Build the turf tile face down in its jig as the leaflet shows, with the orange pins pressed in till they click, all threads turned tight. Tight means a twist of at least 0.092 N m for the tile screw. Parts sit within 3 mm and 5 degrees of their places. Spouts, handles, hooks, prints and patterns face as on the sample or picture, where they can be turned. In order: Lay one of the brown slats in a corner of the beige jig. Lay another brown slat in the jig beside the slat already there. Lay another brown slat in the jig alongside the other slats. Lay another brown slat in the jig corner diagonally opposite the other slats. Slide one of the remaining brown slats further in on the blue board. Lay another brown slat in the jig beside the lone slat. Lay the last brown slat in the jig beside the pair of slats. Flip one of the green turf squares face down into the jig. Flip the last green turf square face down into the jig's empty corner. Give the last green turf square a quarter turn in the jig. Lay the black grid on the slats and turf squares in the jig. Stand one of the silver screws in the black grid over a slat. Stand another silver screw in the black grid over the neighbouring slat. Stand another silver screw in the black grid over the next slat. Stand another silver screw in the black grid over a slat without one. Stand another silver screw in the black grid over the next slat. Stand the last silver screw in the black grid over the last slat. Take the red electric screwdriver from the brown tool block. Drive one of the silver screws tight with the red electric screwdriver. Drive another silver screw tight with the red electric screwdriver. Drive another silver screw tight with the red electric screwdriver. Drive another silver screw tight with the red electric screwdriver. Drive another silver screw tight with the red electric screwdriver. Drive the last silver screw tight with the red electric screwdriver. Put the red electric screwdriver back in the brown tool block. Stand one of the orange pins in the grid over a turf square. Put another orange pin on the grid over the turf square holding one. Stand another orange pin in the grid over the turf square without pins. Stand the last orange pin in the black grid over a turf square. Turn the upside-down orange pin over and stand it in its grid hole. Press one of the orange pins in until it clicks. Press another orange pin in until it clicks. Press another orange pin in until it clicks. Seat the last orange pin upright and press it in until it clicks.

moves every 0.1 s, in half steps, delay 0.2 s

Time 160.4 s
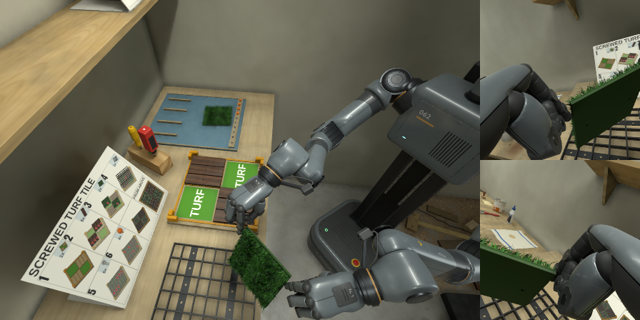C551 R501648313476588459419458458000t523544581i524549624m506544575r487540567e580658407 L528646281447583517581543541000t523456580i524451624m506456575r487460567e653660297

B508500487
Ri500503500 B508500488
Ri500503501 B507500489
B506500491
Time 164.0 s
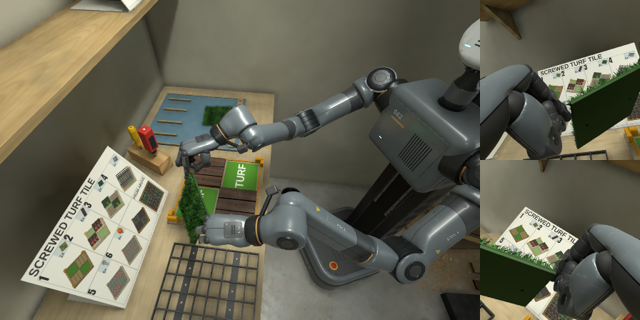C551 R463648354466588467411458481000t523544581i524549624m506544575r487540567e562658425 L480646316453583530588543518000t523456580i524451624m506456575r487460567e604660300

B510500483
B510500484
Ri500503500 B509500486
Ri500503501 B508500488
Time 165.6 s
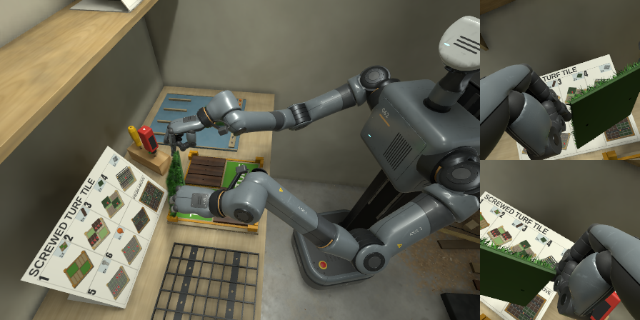C551 R448647377462588471410458492000t523544581i524549624m506544575r487540567e556658434 L461646337458583535590543507000t523456580i524451624m506456575r487460567e583660305

B510500484
B511500484
B510500484
B510500484
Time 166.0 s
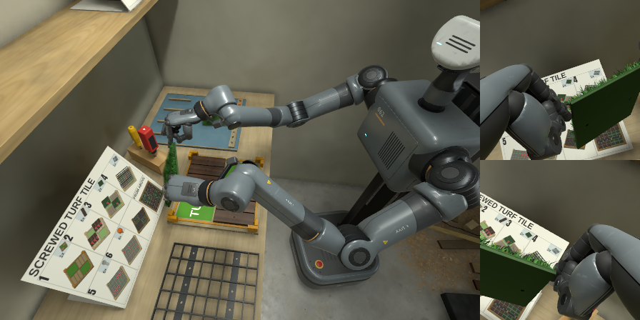C551 R444647386460588473409458496000t523544581i524549624m506544575r487540567e554658438 L455646345459583537590543503000t523456580i524451624m506456575r487460567e575660307

Ri500503500 B509500485
Ri500503501 B509500486
B507500488
Ri500503500 B506500490
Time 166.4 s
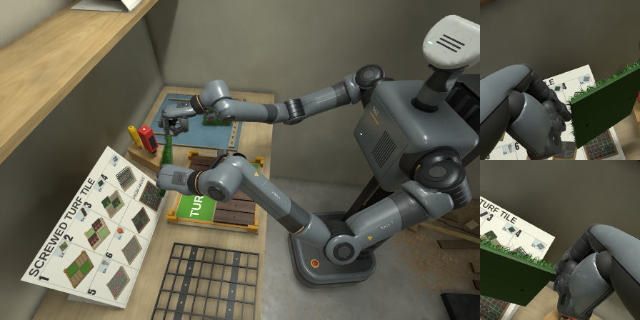C551 R440648395459588475409458500000t523544581i524549624m506544575r487540567e552658442 L449646354461583539590543499000t523456580i524451624m506456575r487460567e567660310

Ri500501499 B505500492
Ri500500499 B504500495
hold
Ri500502500 B501500499
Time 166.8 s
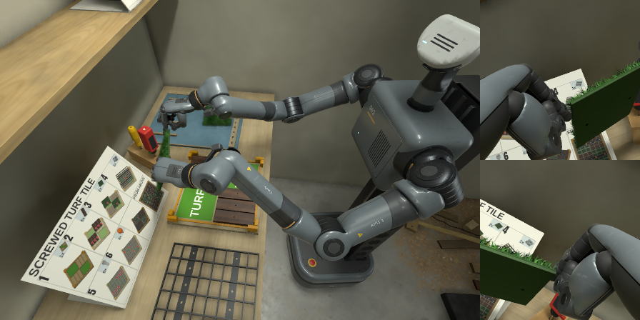C551 R437647401459588476409458503000t523544581i524549624m506544575r487540567e551658445 L445646360462583540590543496000t523456580i524451624m506456575r487460567e561660313

B502500498
Ri500503500 B503500495
B505500491
B507500488
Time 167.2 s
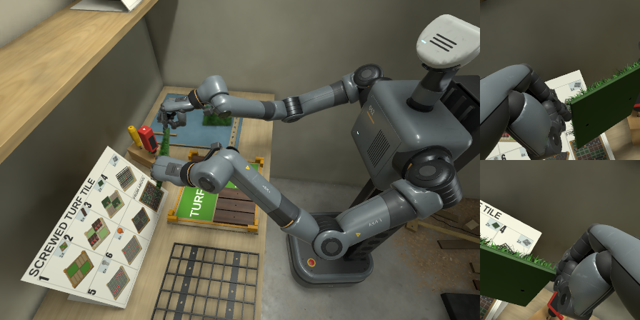C551 R437647402458588476409458504000t523544581i524549624m506544575r487540567e551658445 L445646361462583541590543496000t523456580i524451624m506456575r487460567e560660313

B508500486
B509500485
B510500484
B510500484
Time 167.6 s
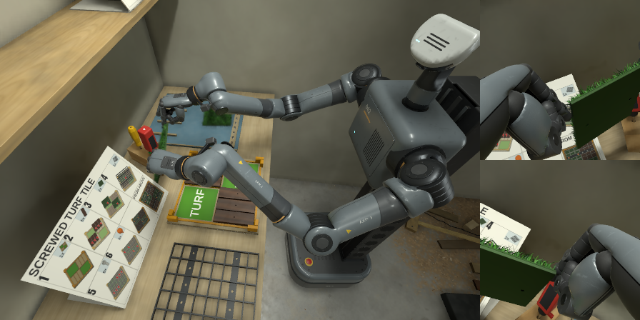C551 R434648409458588478409458507000t523544581i524549624m506544575r487540567e550658448 L440646368464583542590543492000t523456580i524451624m506456575r487460567e555660316

B510500484
Ri500503500 B510500484
Li501493501 B509500484
Ri500503501 B508500486
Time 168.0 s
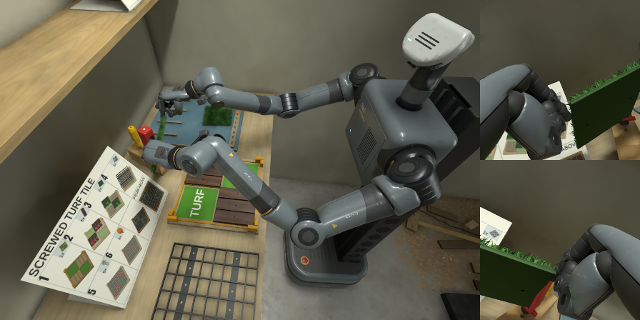C551 R431647419457588480410458511000t523544581i524549624m506544575r487540567e549658452 L435646377466583544590543488000t523456580i524451624m506456575r487460567e547660320

B508500488
Ri500503500 B507500490
Ri500501499 B505500492
Ri500500499 B503500495
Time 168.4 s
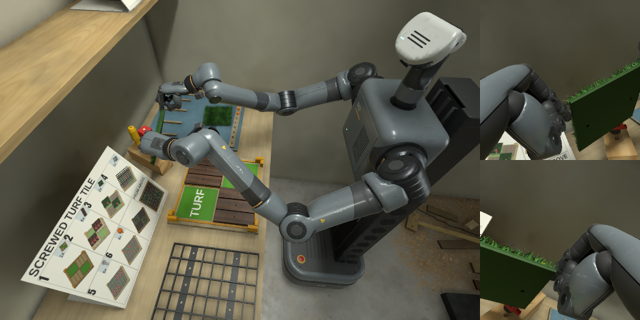C551 R429647427456588482410458515000t523544581i524551625m506544575r487540567e548658456 L431646386468583545589543484000t523456580i524451624m506456575r487460567e540660324

Ri500502500
Li501492502
hold
hold
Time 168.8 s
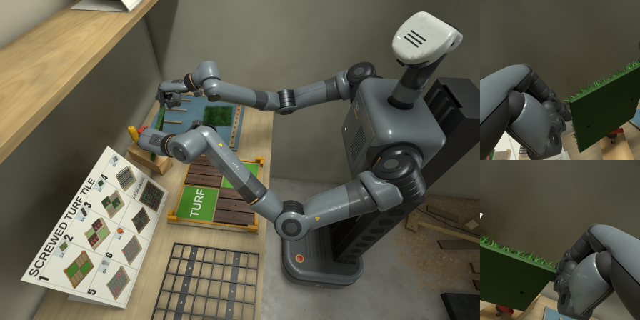C551 R428648430456588482411458516000t523544581i524549624m506544575r487540567e547658457 L430646389468583545589543483000t523456580i524451624m506456575r487460567e538660326

Li501493501
hold
hold
R514504480501500498500 L512504495499502497500
R529514466500502496500 L524512482499504495500
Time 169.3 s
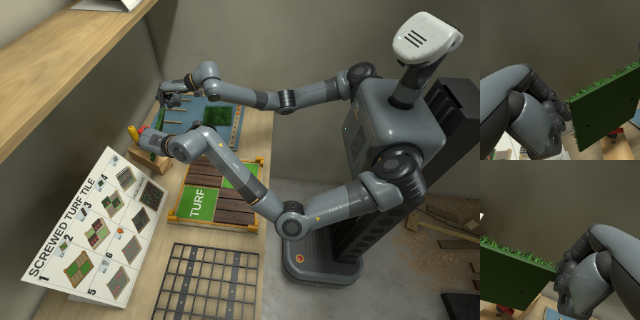C551 R428648430456588482411458516000t523544581i524549624m506544575r487540567e547658457 L430646388468583545589543483000t523456580i524451624m506456575r487460567e538660325

R548524445500506493500i500503500e515528495 L539524460501508491500
R564532429502508489500e517530498 L552532442502510489500
R574536420501508487500i500503501e516526500 L560538436503512488500
R577538419501510487500e514522496 L560540436501512487500
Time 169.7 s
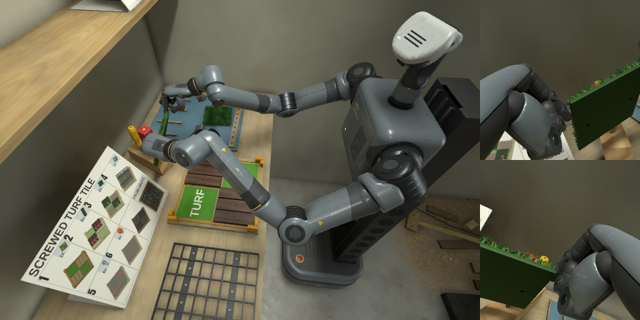C551 R434650425458589484410461519000t523544581i524549624m506544575r487540567e549661456 L434649383473585545590539481000t523456580i524451624m506456575r487460567e541662321

R576538421501510487500i500503500e509514496 L559540437501512487500
R574540420499508486500i500500499e508512491 L559540437501514487500
R574540420498508487500e504508489 L561540438501514487500
R576540421498508487500i500501500e502504489 L561540438499512486500
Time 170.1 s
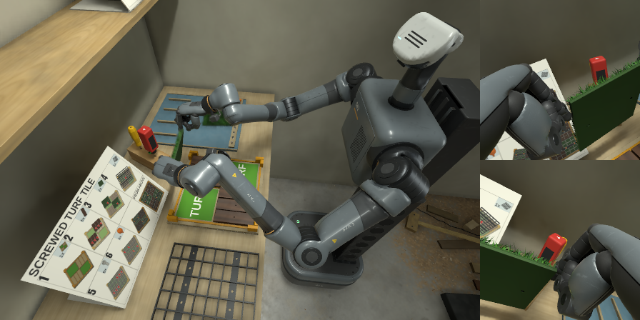C551 R450659409465593488409469526000t523544581i524551625m506544575r487540567e552666456 L447658367483587547592531475000t523456580i524451624m506456575r487460567e550669308

R576540421499508486500e495496488 L558540439501512487500
R569540424499508486500e492490486 L554540443501512487500
R548538445499506490500e491490495 L540538463502508489500
R525534468e498498499 L522534485501506494500
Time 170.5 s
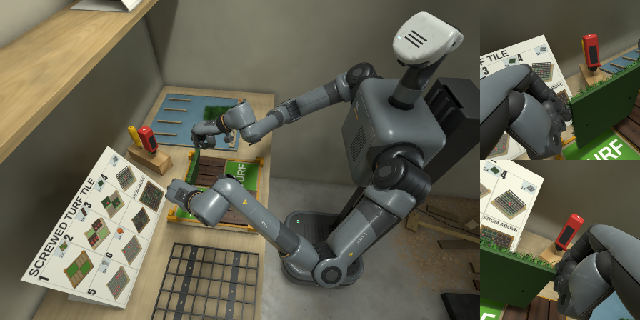C551 R466667395472595489408477533000t523544581i524549624m506544575r487540567e553668455 L459667353495588548592523467000t523456580i524451624m506456575r487460567e560672299

R509522484 L509522501
hold
hold
Ri500503500
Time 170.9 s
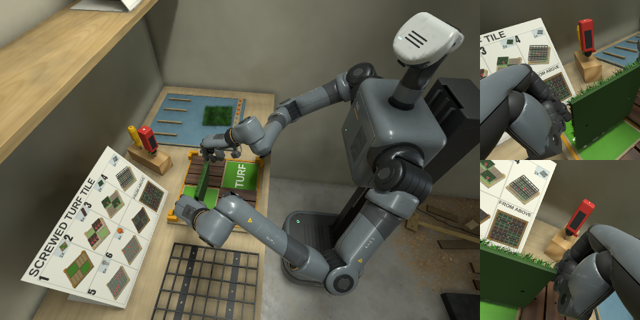C551 R472674388476597490409481536000t523544581i524549624m506544575r487540567e552667454 L465674346501588548591518464000t523456580i524452624m506456575r487460567e566674295

R505502491 L506500506
R512510491 L516506505
R518520489 L524514502
R516530488 L524526502
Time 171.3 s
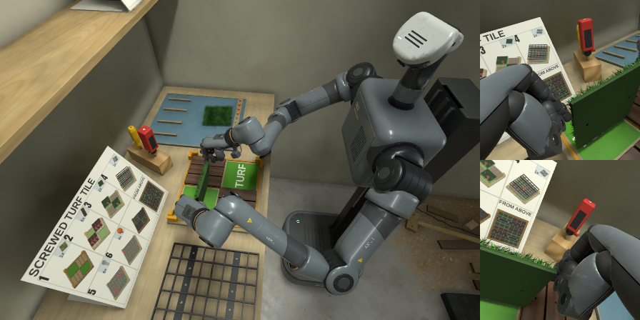C551 R472674388476597490409481536000t523544581i524549624m506544575r487540567e552667454 L465674346502588548591518464000t523456580i524452624m506456575r487460567e566674295

R506538490 L512532503
R477528496501498498500 L480524507
R447510500i500502500 L446512513
R427510502e477472487 L428512516
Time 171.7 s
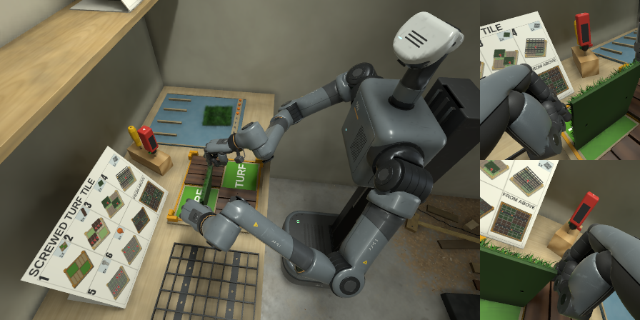C551 R475680387476597490409481536000t523544581i524549625m506544575r487540567e555670455 L469679345501588548591518464000t523456580i524452624m506456575r487460567e571676295

R423518502e472460493 L424516516i501492502
R427528502e473460494 L428526516
R436538502e482472487 L434534515
R449546501e492488482 L446544513
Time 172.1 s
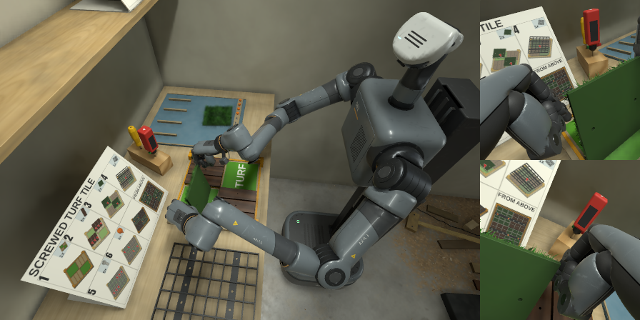C551 R461683388477597491408482535000t523544581i524549624m506544575r487540567e550664453 L455682347502588548591518464000t523456580i524451624m506456575r487460567e560672300

R464550498e499498481 L462550510
R490544494 L487544506
R509534492 L509532505
R514518492 L513518505
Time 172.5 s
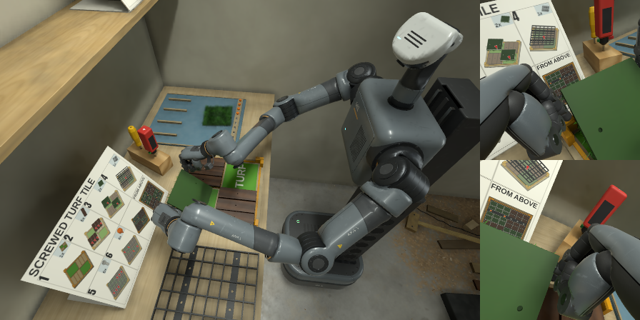C551 R450693390478597491408482535000t523544581i524549624m506544575r487540567e548661450 L443691348502588548591518463000t523456580i524451625m506456575r487460567e551669307

hold
hold
Li501494501
hold
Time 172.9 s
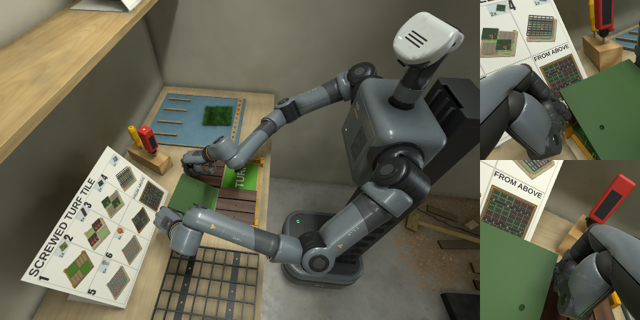C551 R451698390477597491408482535000t523544581i524549624m506544575r487540567e549663450 L444695348502588548591518463000t523456580i524450625m506456575r487460567e553671307

hold
hold
hold
R501498494
